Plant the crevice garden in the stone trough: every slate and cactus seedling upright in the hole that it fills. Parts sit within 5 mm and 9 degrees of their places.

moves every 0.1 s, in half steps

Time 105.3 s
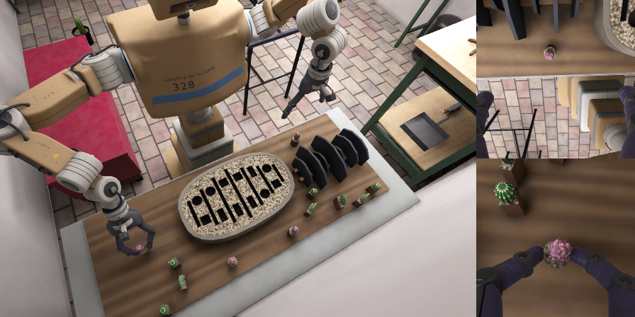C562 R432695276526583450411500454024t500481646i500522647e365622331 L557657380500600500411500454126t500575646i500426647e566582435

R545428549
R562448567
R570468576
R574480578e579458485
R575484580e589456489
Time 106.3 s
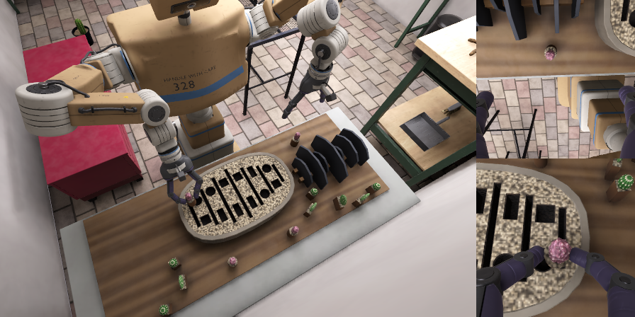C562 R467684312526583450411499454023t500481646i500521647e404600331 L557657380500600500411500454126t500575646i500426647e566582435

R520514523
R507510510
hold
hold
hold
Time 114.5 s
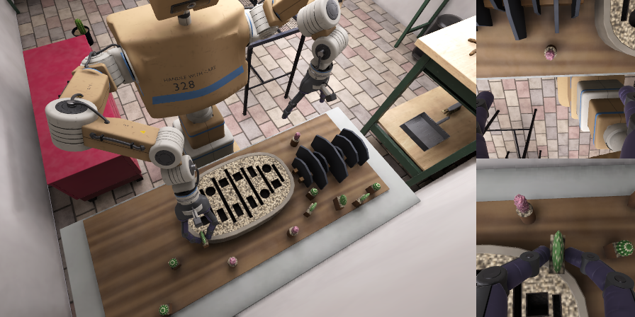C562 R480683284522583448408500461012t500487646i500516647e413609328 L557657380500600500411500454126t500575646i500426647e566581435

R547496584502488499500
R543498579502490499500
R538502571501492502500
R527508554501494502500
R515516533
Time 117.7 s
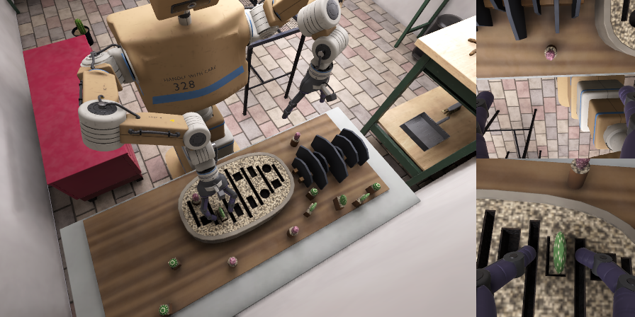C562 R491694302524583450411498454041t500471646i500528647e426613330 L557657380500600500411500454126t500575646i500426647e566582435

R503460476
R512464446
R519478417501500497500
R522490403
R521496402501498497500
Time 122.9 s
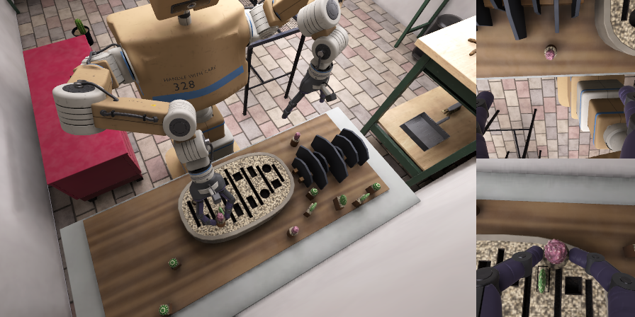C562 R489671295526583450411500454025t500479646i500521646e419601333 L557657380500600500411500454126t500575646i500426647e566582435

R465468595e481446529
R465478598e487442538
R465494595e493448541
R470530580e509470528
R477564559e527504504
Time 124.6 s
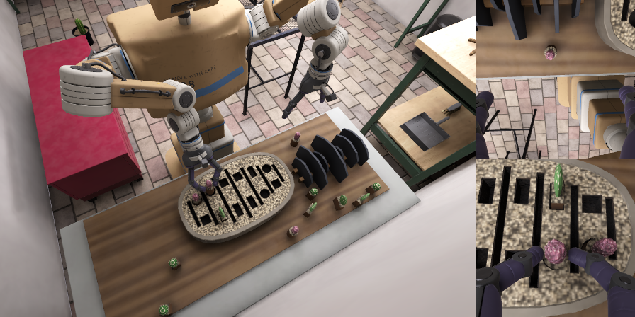C562 R480686322526583451411500454024t500480646i500520646e424595339 L557657380500600500411500454126t500575646i500426647e566582435

hold
hold
R497506502
R497516502
R497524502
R497526499
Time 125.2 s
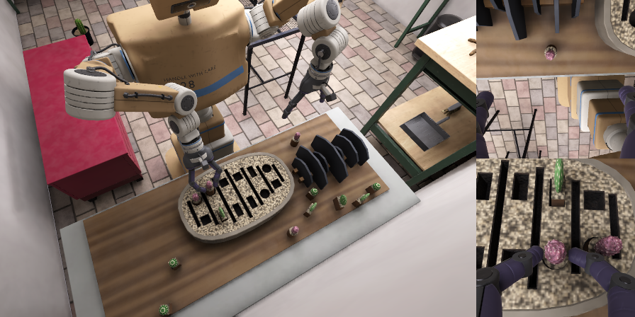C562 R480690323526583451411500454024t500480646i500520646e425598338 L557657380500600500411500454126t500575646i500426647e566582435

R498524501t500504498i500496499
R498518501
R497512502
hold
hold
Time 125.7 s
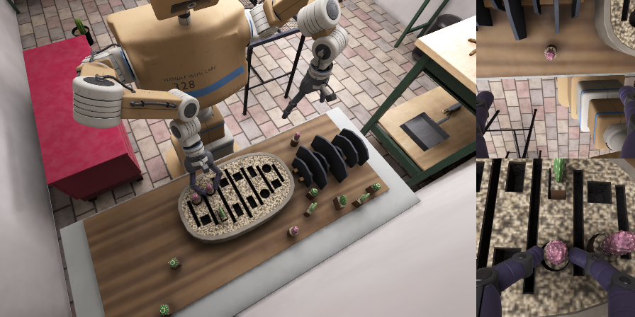C562 R480694322526583451411500454023t500480645i500520646e427601337 L557657380500600500411500454126t500575646i500426647e566582435

Rt500502499i500497499
Rt500501500i500499500
Rt500499500i500501500
Rt500497500i500503500
Rt500495500i500505500
R498496501
hold
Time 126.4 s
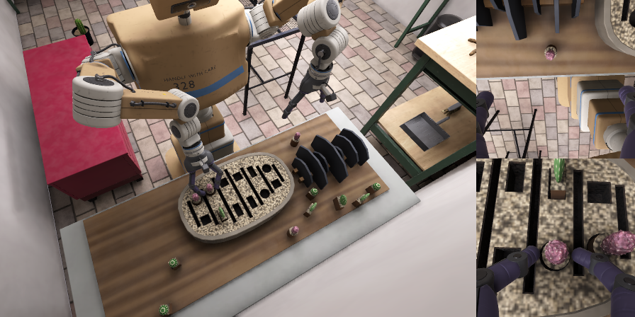C562 R480694322526583451411500454034t500475646i500525647e427601337 L557657380500600500411500454126t500575646i500426647e566582435

Rt500499500
R497494502t500499500
R497472502
R498446501
R496422498503498501500
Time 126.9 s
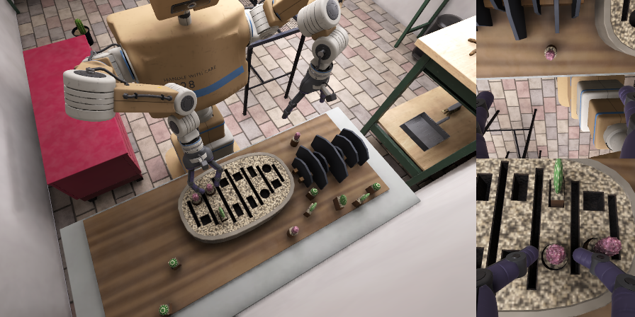C562 R480687322526583451411500454035t500474646i500526647e425597338 L557657380500600500411500454126t500575646i500426647e566582435

R492408488503496501500
R481420465500494500500e434466506
R472442440500494500500
R463480424500494500500
R458510415499492498500
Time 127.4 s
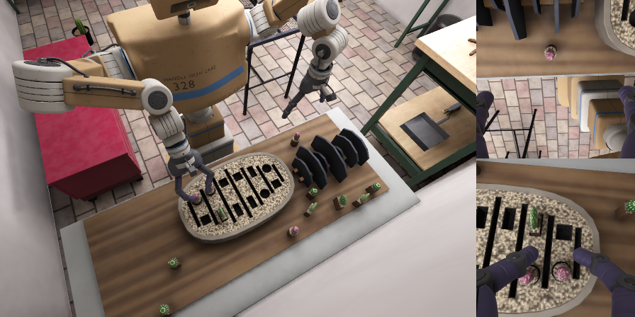C562 R473673308528584453414500449035t500474646i500526647e406591337 L557657380500600500411500454126t500575646i500426647e566582435

R457526411497490499500
R458530415497490499500
R457530414500492500500
R458530415500492500500
R460530416497492499500
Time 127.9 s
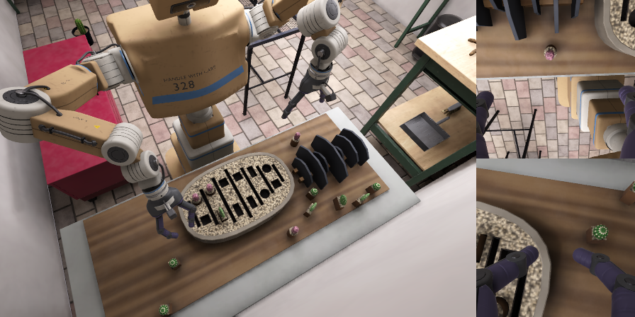C562 R462682284532584456419501442035t500474646i500526647e391604330 L557657380500600500411500454126t500575646i500426647e566582435

R460530419497492499500e469550482
R464524428497492499500
R470520441
R478514457
R487508473
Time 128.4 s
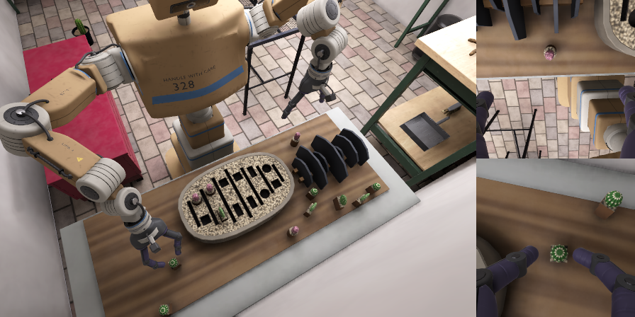C562 R454688267534583457421500439035t500474646i500526647e385613327 L557657380500600500411500454126t500575646i500426647e567581435

R494502487
R499498498500498500500
hold
hold
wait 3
R502496503
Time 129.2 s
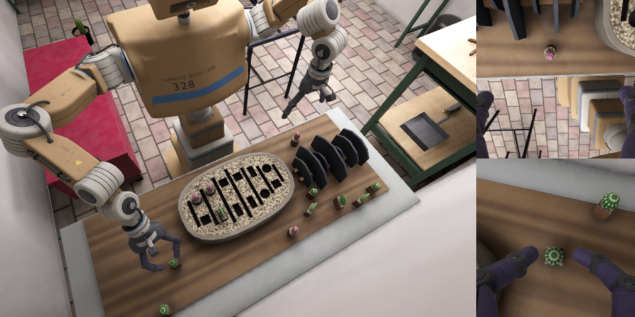C562 R454689266534583457422500438035t500474646i500526647e385614326 L557657380500600500411500454126t500575646i500426647e567581435

hold
hold
hold
R499520503499502498500
R499542503497504499500
R499554503
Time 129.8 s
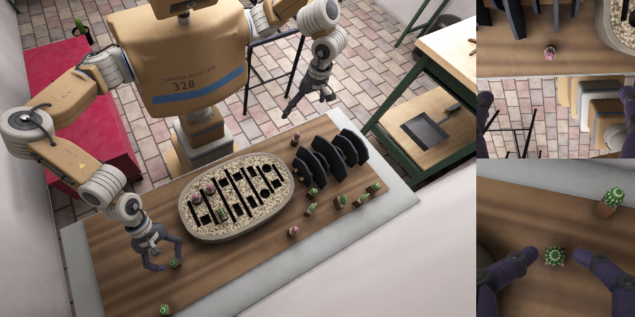C562 R454692266534583456421500439035t500474646i500526647e386616325 L557657380500600500411500454126t500575646i500426647e567581435

R499552503
R499540503
R499524503
R499510503
R499500503
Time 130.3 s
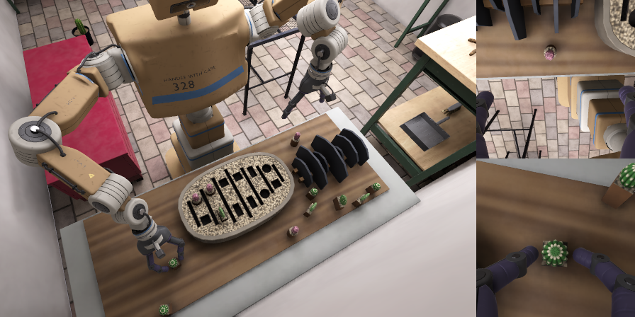C562 R454703266534583456421500439035t500474646i500526647e387622324 L557657380500600500411500454126t500575646i500426647e567581435

hold
hold
Rt500504500i500495500
hold
Rt500504500i500495500
Rt500504500i500495500
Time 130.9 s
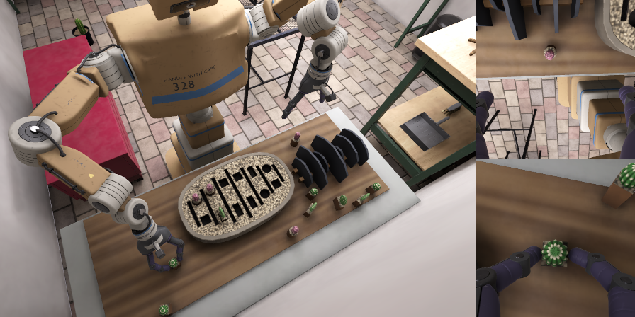C562 R454703266534583455421500439026t500478646i500521647e387622324 L557657380500600500411500454126t500575646i500426647e567581435

Rt500504500i500495500
Rt500504500i500495500
Rt500501500i500496499
Rt500502499i500495498
R499492503t500504499i500493498
R499468503i500494498
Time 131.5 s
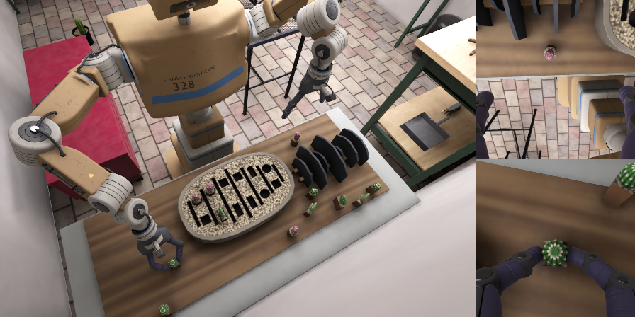C562 R454703266534583455421500439021t500480646i500518647e387621324 L557657380500600500411500454126t500575646i500426647e567581435

R503440508
R516422523500504500500
R528418542500508500500
R545434564500510500500
R556460580500512500500e552458509
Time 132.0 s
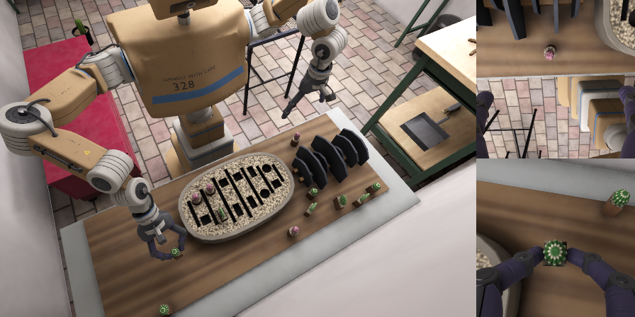C562 R459686274532583454418500443020t500481646i500517646e388611327 L557657380500600500411500454126t500575646i500426647e566581435

R563480588501514502500
R562490589501516502500
R555496579500512500500
R545502566500510500500
R531510547
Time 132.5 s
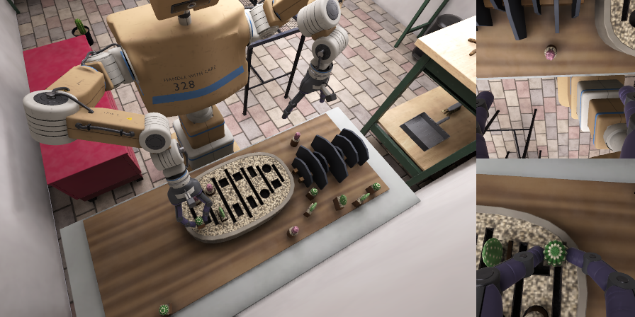C562 R474683293527582450412500452020t500481646i500517646e407604329 L557657380500600500411500454126t500575646i500426647e566582435

R517516525
R505510511
hold
hold
hold
hold
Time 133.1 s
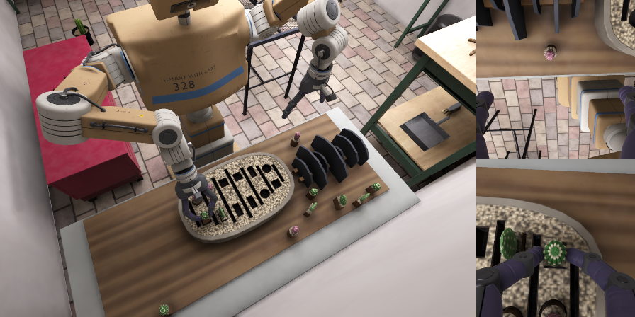C562 R477686298526583450411500454020t500481646i500517646e411605329 L557657380500600500411500454126t500575646i500426647e566582435

R498498501
R496498501
R496498501
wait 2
R499498503
R498500504501500497500
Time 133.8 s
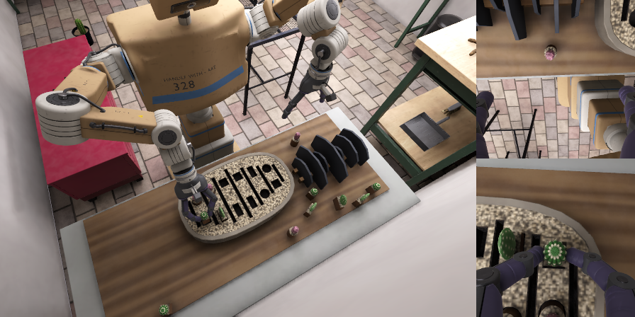C562 R477686298526583450411500454020t500481646i500517646e410605329 L557657380500600500411500454126t500575646i500426647e566582435

R498504504
R499506503499500498500
R499508503
R498508504
R499508503
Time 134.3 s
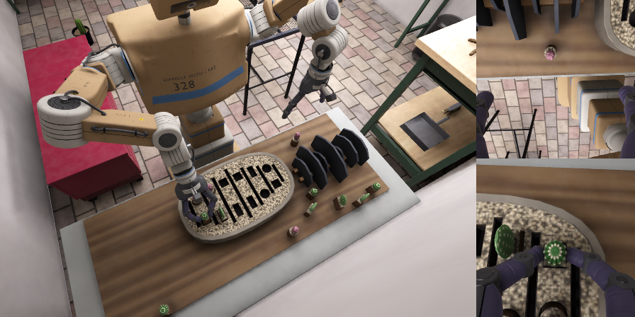C562 R477689298527582450411501454020t500481646i500517646e410607328 L557657380500600500411500454126t500575646i500426647e566582435

R498510501
R498510501
R497508502
R498508504
R499508503
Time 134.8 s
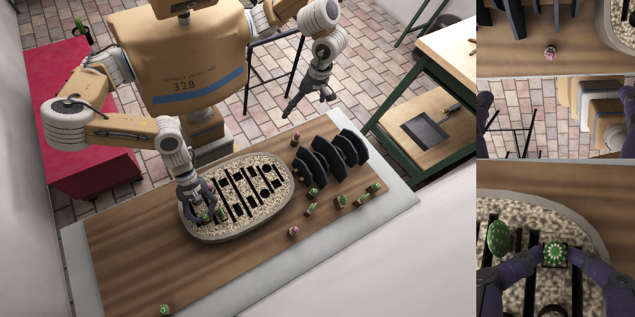C562 R477692298527582450411501454020t500481646i500517646e411609328 L557657380500600500411500454126t500575646i500426647e566582435

R498510501
R498508501t500504498i500496499
R499504503
R499502503
R498502501
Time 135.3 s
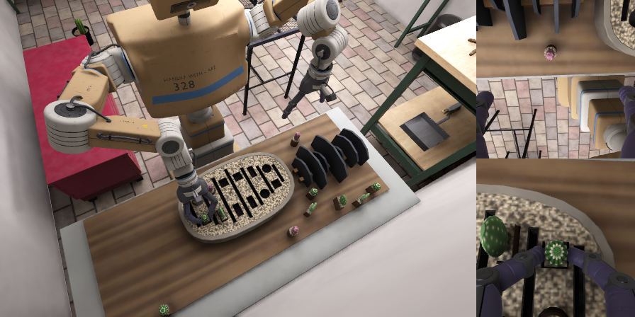C562 R477694298527582450411501454019t500482645i500518647e411610327 L557657380500600500411500454126t500575646i500426647e566582435

R498500501
R498502501
hold
R498496501
hold
R498498501
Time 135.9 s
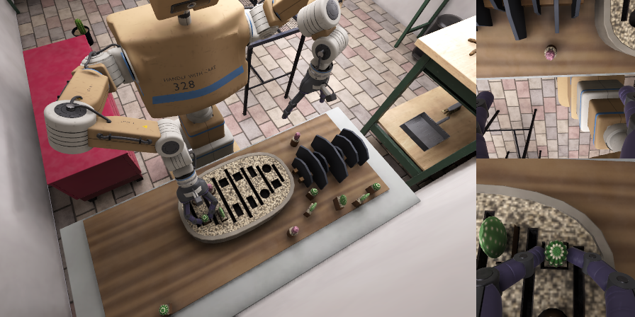C562 R477695298527582450411501454019t500482645i500518647e411610327 L557657380500600500411500454126t500575646i500426647e566582435

hold
hold
hold
Rt500502500i500496499
Rt500501500i500499500
R498496504t500499500i500501500
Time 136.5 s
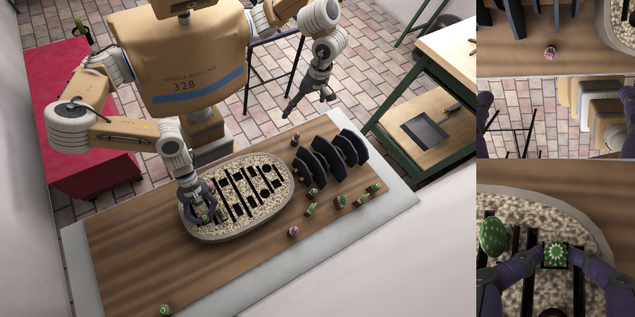C562 R477695298527582450411501454020t500481646i500518647e411611327 L557657380500600500411500454126t500575646i500426647e566582435

Rt500497500i500503500
Rt500495500i500505500
Rt500493500i500507500
Rt500496500
Rt500498500
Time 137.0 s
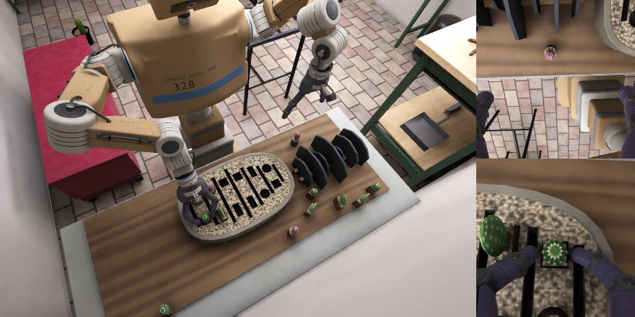C562 R477694298527582450411501454034t500474646i500525647e411610327 L557657380500600500411500454126t500575646i500426647e566582435

R498494501
R498474501
R497448499
R494426492500502500500
R490418478499506498500
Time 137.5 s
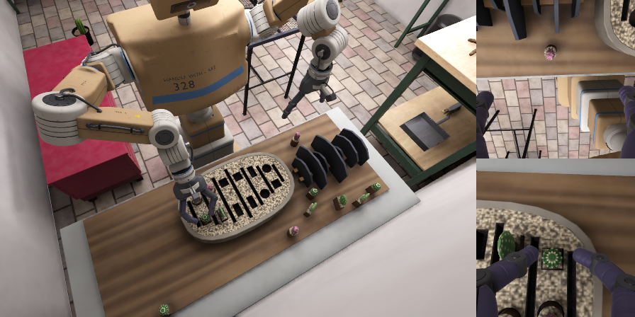C562 R476683297527582449411501455035t500474646i500526647e409605329 L557657380500600500411500454126t500575646i500426647e566582435

R478434450497510499500
R467464426497514499500
R463492412494516499500
R463512412493518497500
R461520413493518497500
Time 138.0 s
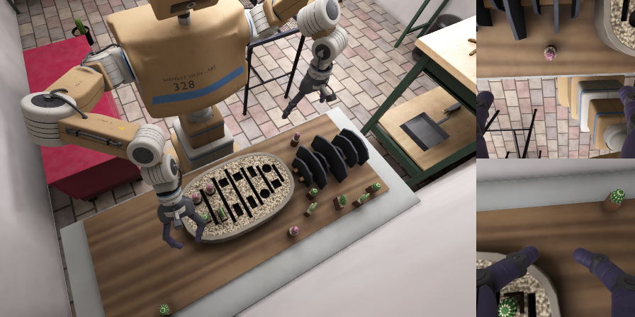C562 R468678275520580444405501468035t500474646i500526647e404605328 L557657380500600500411500454126t500575646i500426647e566582435

R461522413494518499500
R463522412493518500500
R463522412493518500500
R464520414492518498500
R465520415492516498500
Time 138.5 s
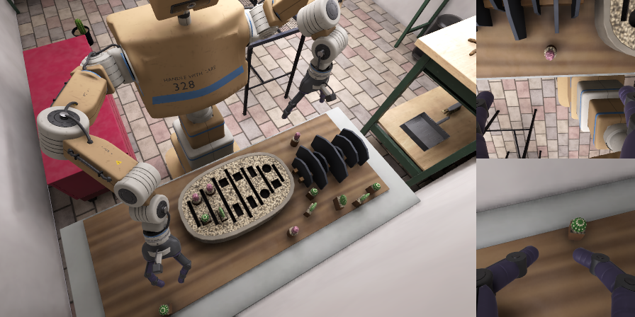C562 R457685251511577437401500484035t500474646i500526647e406614325 L557657380500600500411500454126t500575646i500426647e566582435

R468518423494514499500
R472516437496510501500
R480510453496506501500
R486506468
R493502486e515526497
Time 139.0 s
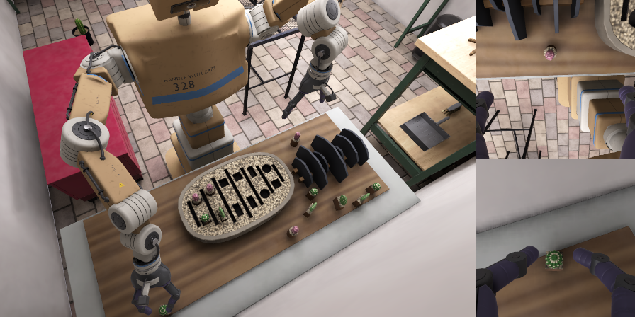C562 R451688236506576435400500490035t500474646i500526647e413622324 L557657380500600500411500454126t500575646i500426647e566581435

hold
hold
R499498506
hold
R498500504
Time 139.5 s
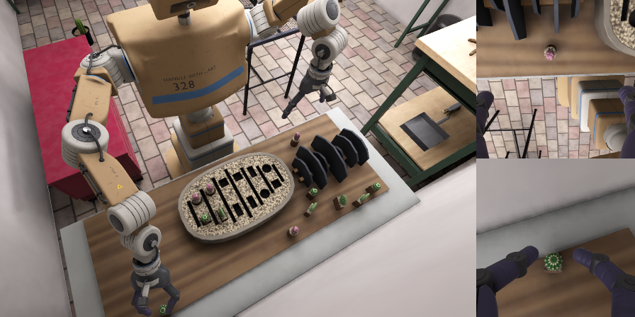C562 R451689236506576435400500490035t500474646i500526647e413623324 L557657380500600500411500454126t500575646i500426647e567581435

R499518503
R501540504
R501552504499500498500
R499556506
R498542504
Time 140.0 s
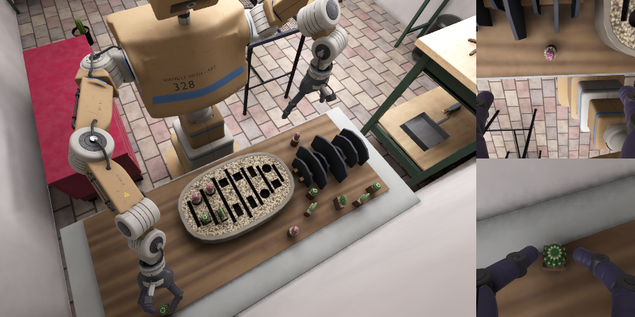C562 R451701236507575435400500490035t500474646i500526647e413630323 L557657380500600500411500454126t500575646i500426647e567581435

R499524506
R499510506
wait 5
R499496506
hold
hold
Rt500504501i500495500
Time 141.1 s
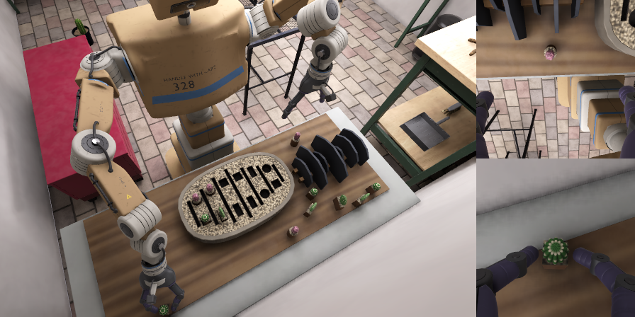C562 R451704236507575435400501490035t500474646i500526647e413632323 L557657380500600500411500454126t500575646i500426647e567581435

hold
Rt500504500i500495500
Rt500506500i500494500
Rt500506500i500495500
Rt500503500i500498500
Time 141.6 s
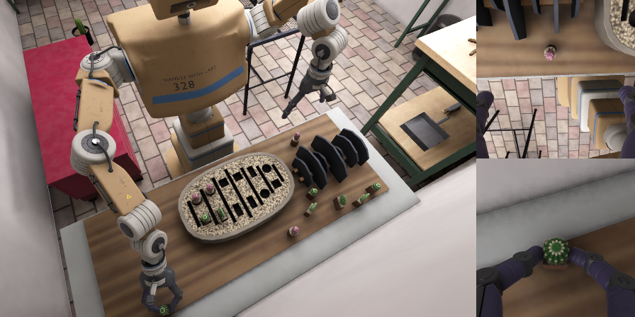C562 R452703236507575435400501490023t500481647i500520647e413632323 L557657380500600500411500454126t500575646i500426647e567581435

Rt500503499i500494498
R498496504t500502498
R498492504t500504498i500492497
R499470506i500493498
R502442511t500505499
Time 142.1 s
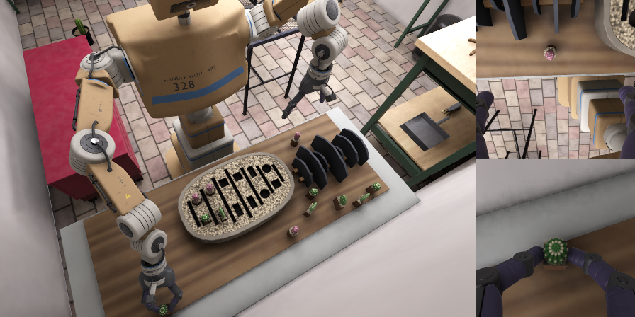C562 R452701236507575435400501490021t500481646i500518646e413630323 L557657380500600500411500454126t500575646i500426647e567581435

R511424534
R521422560500496500500
R528438582501494502500
R533458593501492502500
R538470600502490499500
